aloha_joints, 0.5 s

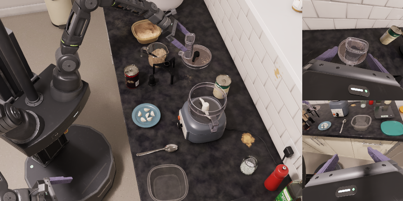R joints 34 6 7 103 32 64 71, 507 -276 162, 35 64 -68, 90 -43 5, 110. L joints 50 8 -12 101 56 27 93, 440 682 111, 68 28 -67, 38 -93 0, 110. Torso joints 555. Camera 978 -461 1325, -32 48 -81, 84 54 -1
[0.866, 0.134, -0.207, 1.759, 0.970, 0.478, 1.616, 1.00, 0.586, 0.111, 0.125, 1.803, 0.556, 1.124, 1.246, 1.00, 0.555]

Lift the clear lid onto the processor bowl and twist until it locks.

[0.863, 0.234, -0.188, 1.685, 1.032, 0.454, 1.570, 0.89, 0.586, 0.111, 0.125, 1.803, 0.555, 1.124, 1.246, 1.00, 0.555]
